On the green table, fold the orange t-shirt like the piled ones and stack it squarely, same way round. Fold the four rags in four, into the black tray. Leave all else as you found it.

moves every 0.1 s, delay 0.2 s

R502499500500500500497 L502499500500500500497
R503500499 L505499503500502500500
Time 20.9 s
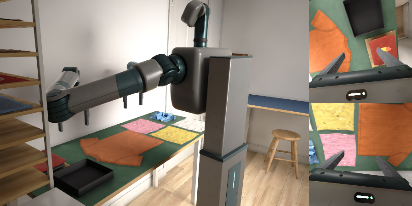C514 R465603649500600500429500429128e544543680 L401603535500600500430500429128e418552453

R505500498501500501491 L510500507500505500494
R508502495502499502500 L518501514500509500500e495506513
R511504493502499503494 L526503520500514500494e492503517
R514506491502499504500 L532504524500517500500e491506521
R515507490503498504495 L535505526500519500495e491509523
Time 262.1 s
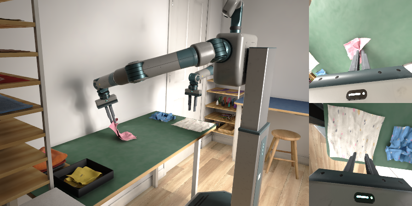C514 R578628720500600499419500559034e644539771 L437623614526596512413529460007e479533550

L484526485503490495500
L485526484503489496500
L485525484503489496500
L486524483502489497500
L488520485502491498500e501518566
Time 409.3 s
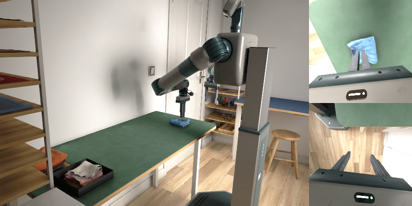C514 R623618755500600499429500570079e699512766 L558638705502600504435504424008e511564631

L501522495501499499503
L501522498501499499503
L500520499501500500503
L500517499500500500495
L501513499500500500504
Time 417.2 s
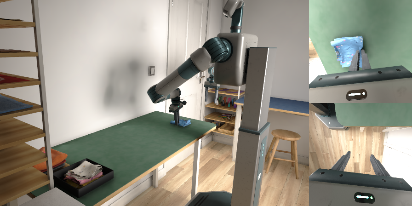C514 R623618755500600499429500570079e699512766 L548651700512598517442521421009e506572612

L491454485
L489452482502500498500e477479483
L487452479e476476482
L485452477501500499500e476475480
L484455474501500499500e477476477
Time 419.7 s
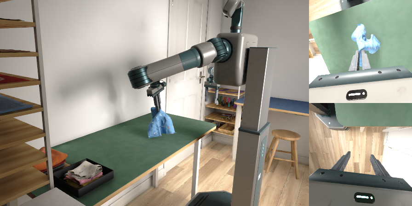C514 R623618755499600499429500570079e699512766 L508606638516596522443528423009e483537541

L478496452499500501500
L478496452
L478497452
L478498452
L478498452
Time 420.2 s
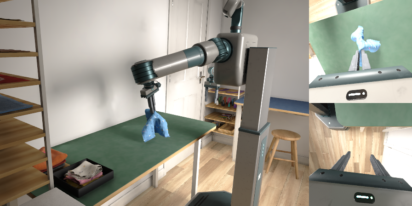C514 R623618755500600499429500570079e699512766 L499604620516596521443526422009e489529523

L478497452
L477497452499500501500
L477498453
L477498453
L477498453
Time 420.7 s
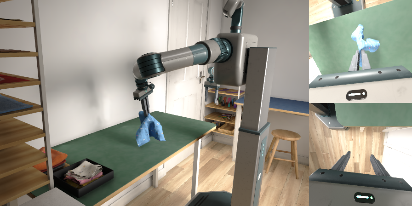C514 R623618755500600499429500570079e699512766 L490604602515597521443526422009e497520508

L478498453
L480498457499500501500
L482499461
L486499469
L489499476
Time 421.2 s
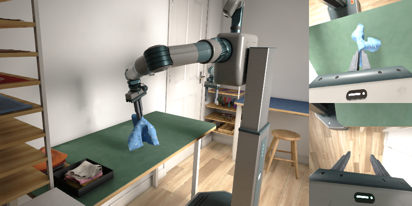C514 R623618755500600499429500570079e699512766 L481603585515597520442525422009e504513499

L493499485
hold
hold
hold
hold
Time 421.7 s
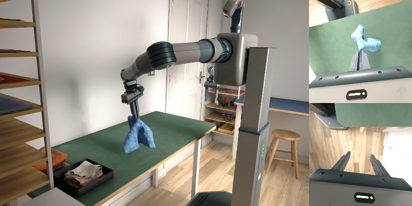C514 R623618755500600499429500570079e699512766 L476603578514597520442524422009e507509495

hold
hold
L502499501
hold
hold
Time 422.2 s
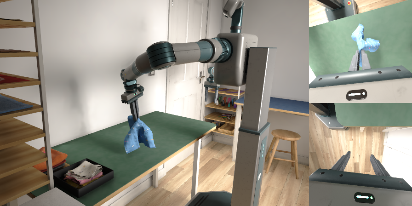C514 R623618755500600499429500570079e699512766 L476603578514597520442524422009e507509495

hold
hold
hold
hold
hold
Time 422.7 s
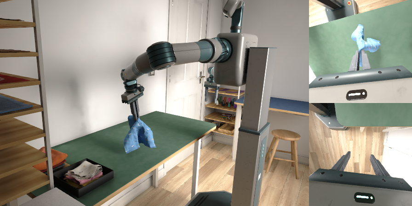C514 R623618755500600499429500570079e699512766 L477603578514597520442524422009e507509495

hold
hold
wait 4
L506499505
L511499511499499500500
L518499520498498501500
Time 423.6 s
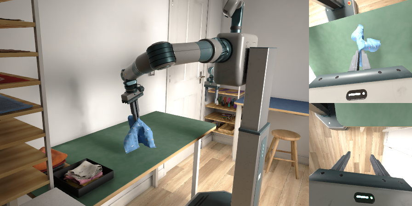C514 R623618755500600499429500570079e699512766 L477603578514597520442524422009e507509495

L523499527
L526499532498498502500
L528499534498498501500
L528499536498498501500e482515519
L528499536498498501500e480516523
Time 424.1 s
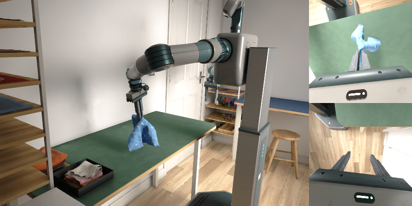C514 R623618755500600499429500570079e699512766 L483603585513598518443522421009e505512498

L528499536498498502500
L528499536498498502500
L527499536498498502500
L527499537498498501500
L526499537498498501500
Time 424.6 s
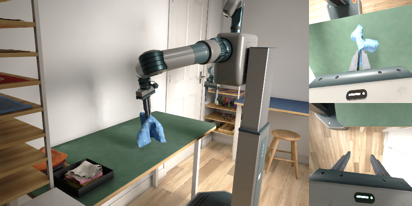C514 R623618755500600499429500570079e699512766 L494603599510598515445518418009e498518506

L526499537497498501500
L527499537497498502500
L527500538497497502500
L528500539497497502500e477523554
L528501540497497502500e479525558
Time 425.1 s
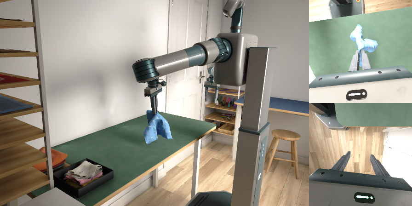C514 R623618755500600499429500570079e699512766 L504603613508599512447514416009e490528521

L529501540498497502500e482524560
L528501541498497501500
L527502540498497501500
L525502540497497501500
L523502539497497502500
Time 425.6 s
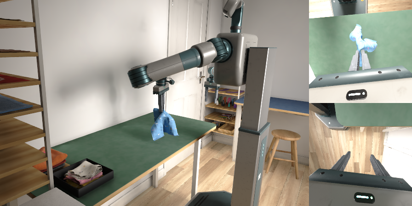C514 R623618755500600499429500570079e699512766 L515604628505600509450510414009e483538542

L520503538497496502500
L516503536498496502500
L512505534498497502500
L507508534498497501500
L502512536498498501500
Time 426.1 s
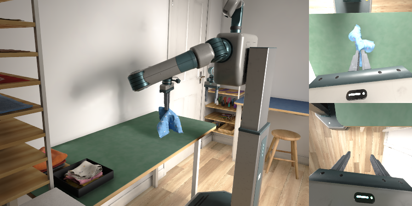C514 R623618756500600499429500570079e699512766 L523605643503600505454505411009e481545566

L495516538498498501500
L490520540499498501500
L484523538499498501500e505506533
L480524534499498501500
L477524530
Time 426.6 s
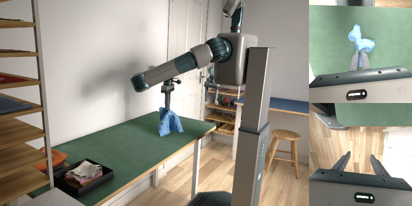C514 R623618756500600499429500570079e699512766 L524610657501600501457502410009e483550582

L475524527
L473525526
L472526525
L472526524
L472527524
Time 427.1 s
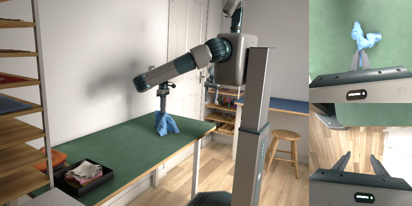C514 R623618755500600499429500570079e699512766 L516620670501600500458500409009e485552591

L473527523
L473528523
L473528522
L473528522e508504522
L473528521
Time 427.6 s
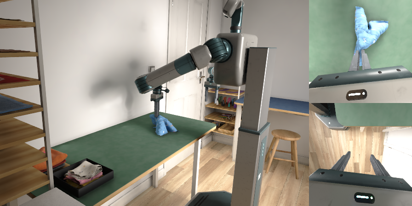C514 R623618756500600499429500570079e699512766 L505630680501600500458500409009e488555597

L473528520
L474526518
L477523515
L481518512
L486513508
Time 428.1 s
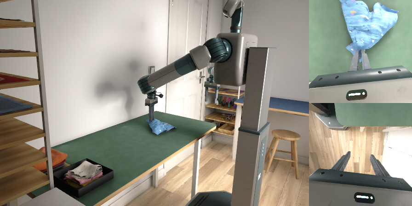C514 R623618756500600499429500570079e699512766 L495642689501600500458500409009e491557605

L491508505
hold
hold
hold
hold
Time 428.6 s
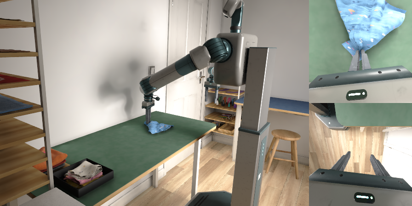C514 R623618755500600499429500570079e699512766 L490647693500600500458500409009e494558610

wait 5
L500499498500500500510
L500500498500500500514
hold
L500501499500500500511
L500501499
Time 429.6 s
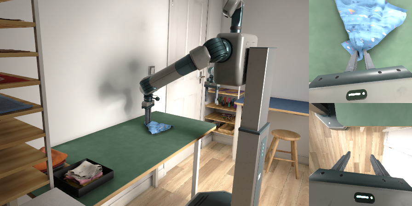C514 R623618755500600499429500570079e699512766 L490647693500600500458500409023e494558610

L501501499
hold
L501500499
hold
hold
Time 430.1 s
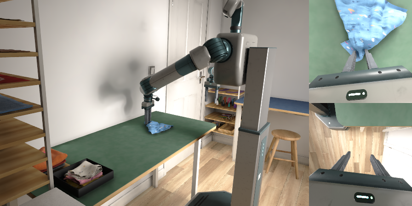C514 R623618755500600499429500570079e699512766 L490648693500600500458500409034e494559610

R494499492500500500497 L500489499
R487500485500499500492 L500478499
R476500474501498500500e466506513 L500464499
R468500466501497500496e454508516 L499458498
R463501462501497500500 L500463497500506500500
R462501461500497500500 L501474495500512500500
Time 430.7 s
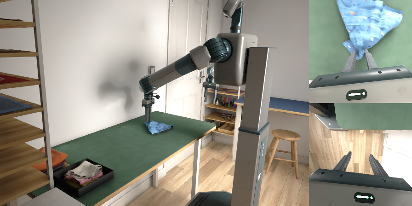C514 R619618751500600499428500569067e695513768 L490642693500600500458500409034e493557609

R462502463 L502484492500518500500
R462502464500498500494 L502489488500521500500e492489492
R462503466500498500500 L503492484500523500500
R462504467500498500500 L504493480500524500500
R462505469500498500500 L505494476500524500500
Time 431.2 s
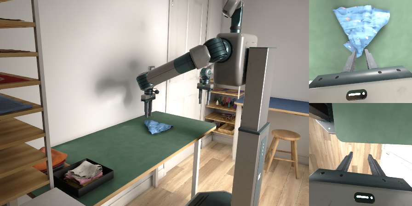C514 R604619738500600500426500567061e675517774 L490633691500600500443500418034e489552607

R462505471500498501495e445511501 L506495473500524500500
R462505472500498501500 L506496471500524500500
R463505472500498501497 L507497470500524499500
R463505472500498500500 L507497470499524499500
R463505472500498500497 L507497470499524499500
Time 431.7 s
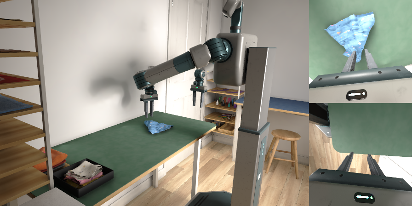C514 R589621727500600500424500565053e654522776 L491631682499600501420500440034e485549599

R464505472500498500500 L507497471500524500500
R464505472 L507498472500524500500
R465505471500498500500 L508499474500524500500
R465505470500498501496e452510485 L508499476500524500500
R465505470 L508499476500524500500e495491483
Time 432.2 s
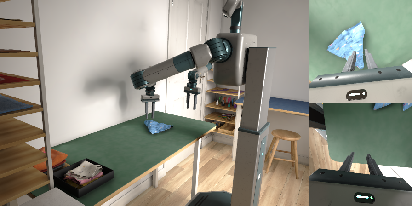C514 R575624717500600499422500563050e634527773 L494631671500600500405500468034e482547589

R465506470 L508499477500524500500
R465506471500499500500 L508499476500524500500
R466506471500499500496 L508499476500524500500
R466506470 L508500477500524500500
R466506470 L509500477499524500500
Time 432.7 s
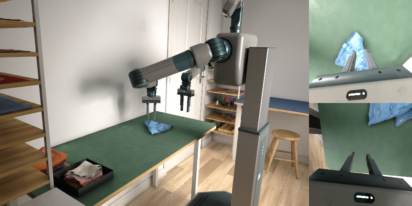C514 R561626707500600500421500562042e616531768 L496631662500600500400500500034e480544581

R467506470500499501500 L510500477499524500500
R467506471500498501496 L509500476499523500500
R468506471e464507475 L510501476500524499500
R468506471 L510501476500523499500
R471505473500499500500 L509501479500522500500
